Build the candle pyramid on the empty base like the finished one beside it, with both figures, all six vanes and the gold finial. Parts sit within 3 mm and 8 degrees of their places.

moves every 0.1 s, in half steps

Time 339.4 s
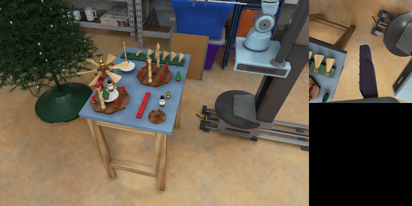C545 R578636614491595529596501528072e650547577

hold
B505500500
B518500500
B533501501
B543501501
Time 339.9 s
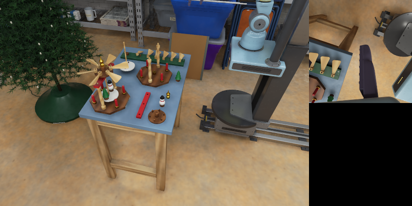C545 R568636616491595529596501528072e643547579

B546500501
B541501500
B528501500
B512500500
hold
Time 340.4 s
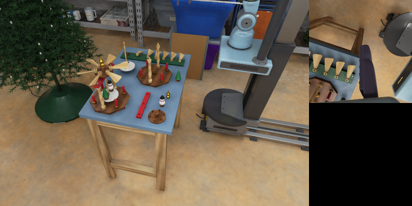C545 R553636620491595529596500528072e625547583

hold
hold
hold
hold
hold
R483500489500494500474
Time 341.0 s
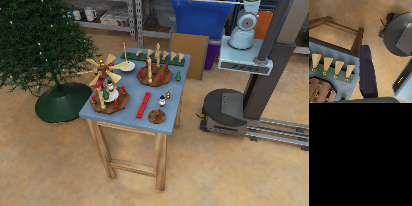C545 R553636619491595529596501529072e625547583

R464498475502488500500
R443498460504484502500
R426498449504478502500
R411498438504472502500
R403498431504470504500
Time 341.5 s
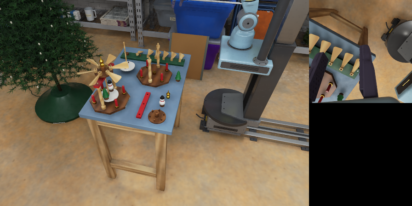C545 R534636606483594530588500548046e615549583

R400500429504470504500
R400506429504468504500
R401514431504468504500
R401518431504468504500
R400524429502470504500
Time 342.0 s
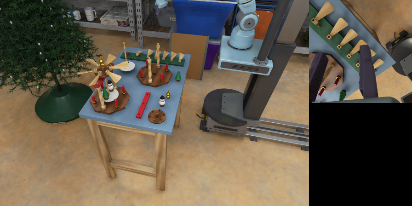C545 R509638589473592528572500569046e596556580

R400526429502468506500
R403526431502468506500
R400526429502468506500
R401528431502468506500
R403528431502468506500
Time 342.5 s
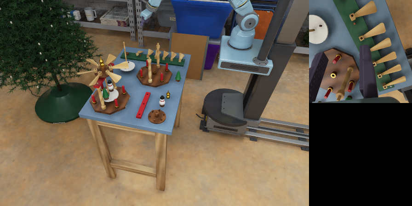C545 R479646568461590520546500589046e575570576

R403526431502470506500
R400526427500470506500
R403526433500470506500
R411524438502470506500
R422520446502474506500
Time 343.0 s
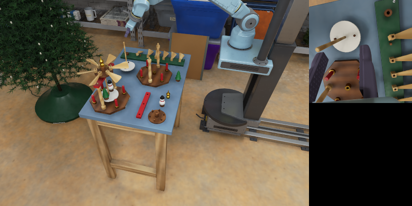C545 R454653549454588509520500598046e556593569

R432518453500478506500
R447514466500484504500
R464510475500488502500
R478506480502490502500e481552485
R483502487e486550497
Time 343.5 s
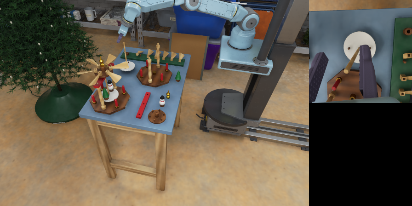C545 R443655541451587504507500600046e547614562

R488502497e492534501
Re498512502
hold
hold
R513502489498500502486
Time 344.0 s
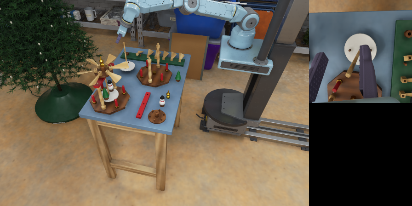C545 R442656541450587504507500600046e545618562

R526502478
R532504478500498500500
R527514480500498500500
R515522487
R506526494
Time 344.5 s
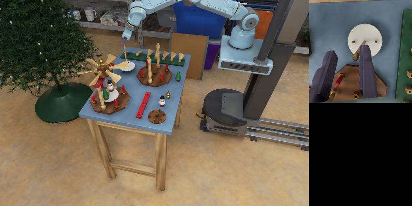C545 R448659536449586503506500600032e548607566

R502532496
R500528498
R500524498
R500522498
hold
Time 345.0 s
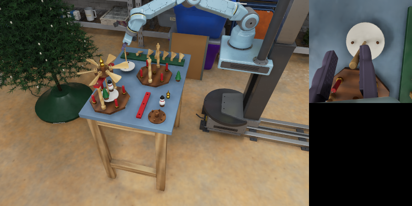C545 R448666535450586503506500600032e547609566

R500504500
hold
hold
R500500500500500500468
hold
hold
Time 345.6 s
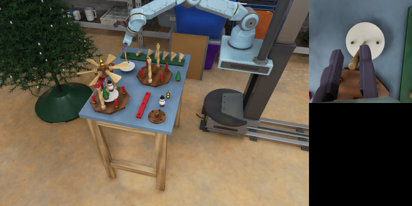C545 R448666535449586503506500600017e547609566

hold
hold
hold
hold
hold
R500486500
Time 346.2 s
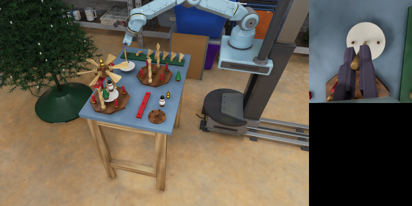C545 R448666535449586503506500600006e547609566

R502470500
R510460495
R521460490500502500500
R539450483
R555440478500504500500
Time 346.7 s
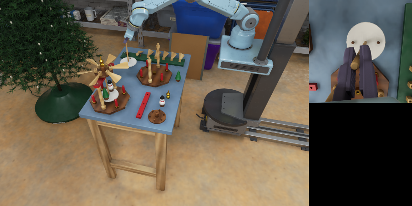C545 R453656533449586503507500600006e551601566

R574444470
R587456461502504498500
R599474457502506498500
R601492456500506498500
R597502461500504500500
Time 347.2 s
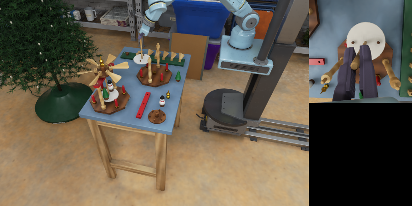C545 R477646522450586506511500599006e566580564

R590506463500504500500
R568520471500504498500
R541532483
R519538493
R506532498
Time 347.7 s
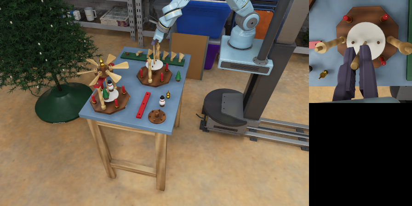C545 R493652516450587507514500599006e573573560

R500520500
hold
hold
hold
R500500500
R500504498
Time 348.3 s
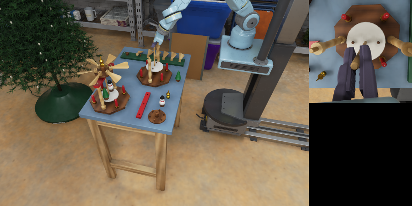C545 R493655516451587507514500599006e573574560

R498510498500502502500
R498512498
R500510498
R500510498
R498512500
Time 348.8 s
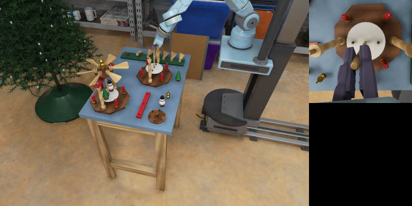C545 R492658515450586507515500599006e572575558

R498512500
R500510500
R502512500
R500512500
R500512500
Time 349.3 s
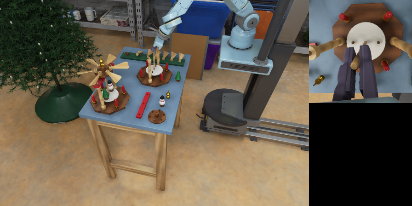C545 R492661515450586507515500599006e571577558

R500510500
R500510500
R500510500
R500500500
R500500500
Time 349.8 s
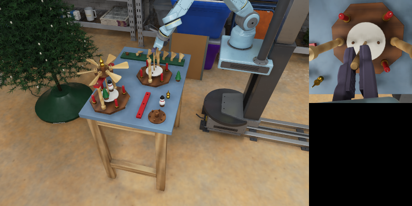C545 R492662515450586507515500599006e570577557

hold
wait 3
R500500500500500500512
hold
hold
hold
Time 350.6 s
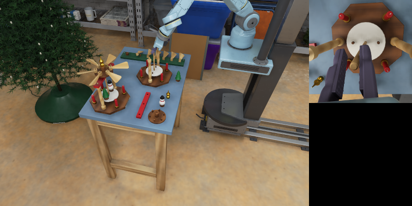C545 R492662515450586507515500599018e570577557

hold
hold
R514490503500500500528
R529480506
R548480502500498506500
R558494496501494512500
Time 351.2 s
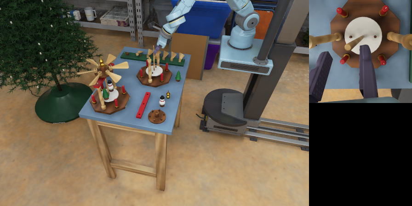C545 R498659516448585507514500599046e575572558

R556512494501492518500
R544528497501494520500e539482459
R538536495501494518500
R540536495501492518500
R540536497501492518500
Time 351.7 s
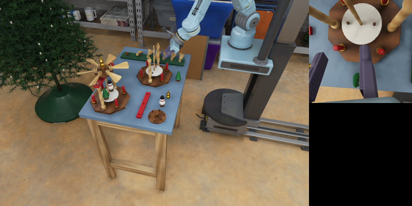C545 R511666515434575504507500600046e585568549

R540536495501492520500
R538534495501492520500
R540536495499492520500
R544540495500492522500e491526461
R554548492500488528500e490540441
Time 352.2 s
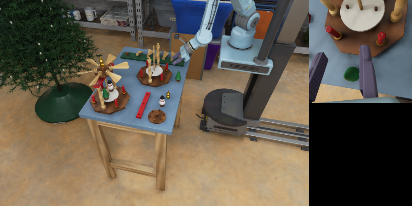C545 R521675513422563500500500600046e584572541

R555546490498488528500
R542534493497492520500
R524520498501494512500
R510508499
R502502500500500502500
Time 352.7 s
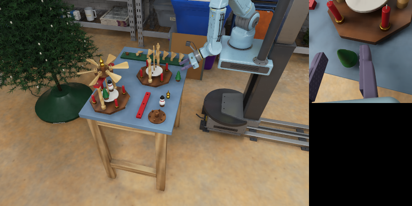C545 R532684512412547493492500600046e582580529

hold
hold
R489502489500500500487
R480506475
R480514471
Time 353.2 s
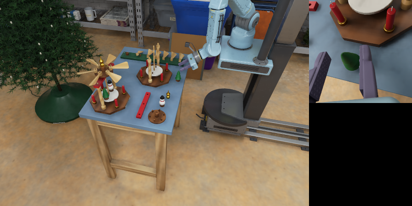C545 R530685509412547493492500600037e581582528

R484518475
R491522483
R495526492
R500524498
R500524500
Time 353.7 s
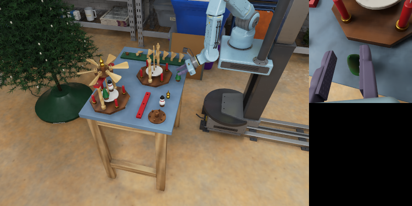C545 R527691505412547493492500600033e578588524

R500522498
R500520498
R500510498
R500504500
hold
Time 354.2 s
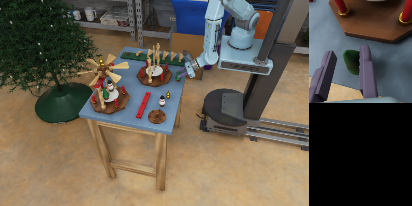C545 R527695505412547493492500600033e577591522

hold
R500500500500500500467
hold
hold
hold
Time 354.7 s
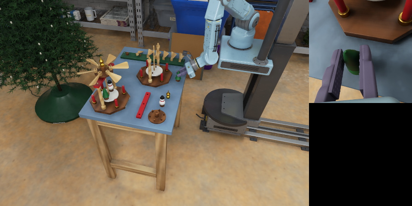C545 R527695505412547493492500600021e577591522

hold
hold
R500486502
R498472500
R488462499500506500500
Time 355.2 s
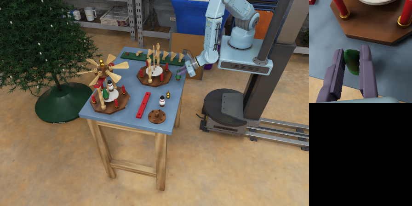C545 R527692505412547493492500600020e578589524

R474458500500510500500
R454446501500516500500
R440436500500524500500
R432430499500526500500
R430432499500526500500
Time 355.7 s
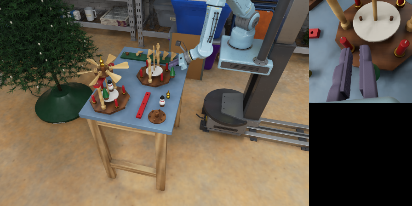C545 R514677505412547508509500600005e582580530

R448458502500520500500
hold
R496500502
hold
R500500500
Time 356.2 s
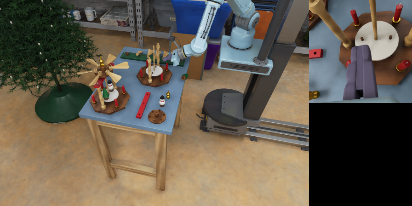C545 R507671505413547516518500598000e582580531

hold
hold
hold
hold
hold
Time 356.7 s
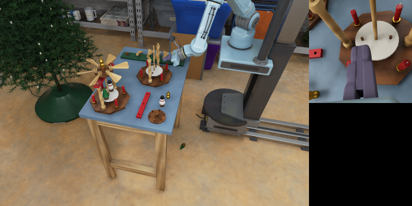C545 R507671505413547516518500598000e582580531

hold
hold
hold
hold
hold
